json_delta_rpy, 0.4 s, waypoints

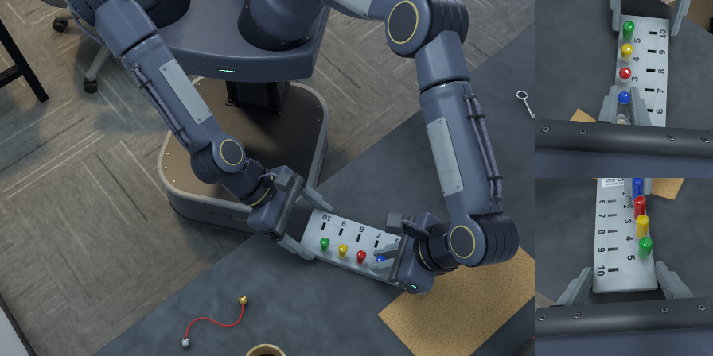R 501 321 20, 9 74 -66, 99 -12 0, 84. L 543 438 50, -6 -52 -85, -99 13 0, 15. Camera 915 392 974, -45 -16 -88, -25 97 -5

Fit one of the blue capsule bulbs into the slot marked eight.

{"right": {"position": {"x": 0.0, "y": -0.3, "z": 0.0}, "rotation": {"roll": 0.0, "pitch": 0.0, "yaw": -0.1}, "grip": 0.67}, "left": {"position": {"x": -0.1, "y": -1.4, "z": 36.1}, "rotation": {"roll": 0.0, "pitch": 0.2, "yaw": 8.6}, "grip": 0.08}}
